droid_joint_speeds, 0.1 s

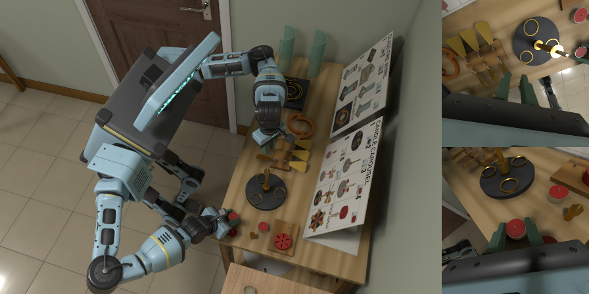R joints -55 110 65 131 -111 21 8, 458 -167 21, 39 68 -62, 87 -50 0, 37. L joints 133 21 -82 92 -80 101 -140, 514 63 181, 2 -1 -100, -53 -85 0, 20. Torso joints 324. Base. Camera 706 -661 1311, -26 49 -83, 92 37 -7

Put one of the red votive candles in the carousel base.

[0.00, 0.00, 0.01, 0.00, -0.01, 0.00, 0.01, 0.69, -0.25, 0.57, -0.16, 0.34, -0.27, -0.23, 1.08, 0.86, 0.000, 0.000, 0.000, 0.00]
